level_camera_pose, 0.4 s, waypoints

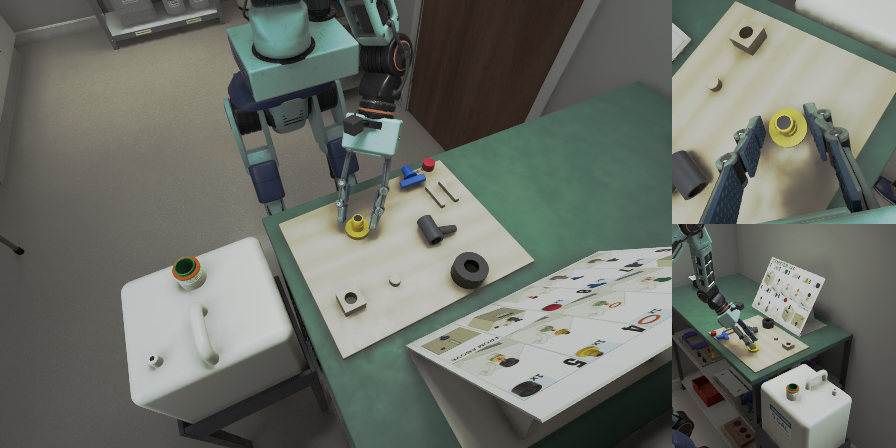R 25 543 409, -17 80 -57, -96 1 29, 50. Base. Camera 597, -3 81 58, 100 3 0
R506636352483580443404501529050 B500500500

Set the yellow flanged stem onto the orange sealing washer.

R506638352483580443404500529050
